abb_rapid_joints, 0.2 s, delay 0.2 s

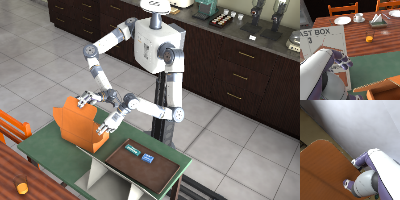R joints 71 3 -116 84 -39 -91 115, 623 102 267, 94 11 -32, 31 9 95, 0, tips 15 40 124, 24 52 125, 8 54 126, -10 43 56, -22 42 51. L joints 16 31 -1 113 30 -77 55, 585 295 240, 27 -46 -85, -86 -51 0, 66, tips 15 -6 124, 24 -87 125, 7 -88 125, -10 -40 66, -22 -39 59. Torso joints 805. Base. Camera 1167 1436 1445, -48 -62 -62, -82 57 7
T_ROB_R: MoveAbsJ [70.7,3.0,-115.7,83.6,-38.7,-90.7,115.4], vmax, fine, tool0;
T_ROB_R: g_MoveTo 0.0;
T_ROB_R: Set_thumb [15.1,39.8,123.7];
T_ROB_R: Set_index [24.1,52.1,125.2];
T_ROB_R: Set_middle [7.6,54.4,125.8];
T_ROB_R: Set_ring [-10.0,43.4,55.7];
T_ROB_R: Set_little [-21.8,41.7,50.8];
T_ROB_L: MoveAbsJ [15.9,31.4,-1.2,112.6,29.8,-77.2,55.1], vmax, fine, tool0;
T_ROB_L: g_MoveTo 66.2;
T_ROB_L: Set_thumb [14.9,-6.2,124.4];
T_ROB_L: Set_index [23.6,-87.2,125.5];
T_ROB_L: Set_middle [6.7,-87.5,125.3];
T_ROB_L: Set_ring [-9.7,-40.3,65.8];
T_ROB_L: Set_little [-21.6,-38.9,59.3];
Set_torso [805.0];
Set_base [0.0,0.0,0.0];

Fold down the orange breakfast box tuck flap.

T_ROB_R: MoveAbsJ [59.6,-0.1,-114.2,68.3,-58.4,-94.4,123.1], vmax, fine, tool0;
T_ROB_R: Set_thumb [17.5,60.1,115.2];
T_ROB_R: Set_index [21.6,42.9,121.7];
T_ROB_R: Set_middle [5.5,43.1,119.2];
T_ROB_R: Set_ring [-10.3,42.8,55.9];
T_ROB_R: Set_little [-21.4,41.7,50.8];
T_ROB_L: MoveAbsJ [16.0,31.4,-1.2,112.3,29.9,-77.1,55.0], vmax, fine, tool0;
T_ROB_L: g_MoveTo 66.5;
T_ROB_L: Set_thumb [15.0,-5.4,124.4];
T_ROB_L: Set_index [23.6,-87.8,125.4];
T_ROB_L: Set_middle [6.7,-87.7,125.3];
T_ROB_L: Set_ring [-9.8,-40.4,65.6];
T_ROB_L: Set_little [-21.4,-38.9,59.3];
